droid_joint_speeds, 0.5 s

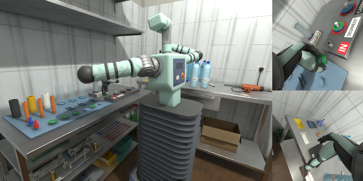R joints 110 139 -80 135 -140 119 -146, 270 -505 314, 0 -1 -100, 50 -87 1, 81, tips 13 -10 103, 18 89 104, 3 90 105. L joints 61 69 -65 125 64 -71 80, 463 175 71, 0 0 -100, -94 33 0, 39, tips 13 -13 104, 21 -65 106, 5 -65 105. Torso joints 252. Base. Camera -337 857 393, 56 -78 -26, -81 -59 3

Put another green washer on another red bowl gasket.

[0.00, 0.00, 0.00, 0.00, 0.00, 0.00, 0.00, 0.00, 0.000, 0.000, 0.000, 0.000, 0.000, 0.000, 0.000, 0.000, 0.000, 0.34, -0.63, -0.06, -0.29, 0.18, -0.32, 0.09, 0.70, 0.000, 0.000, 0.000, 0.000, 0.000, 0.000, 0.000, 0.000, 0.000, 0.000, 0.000, 0.000, 0.000]
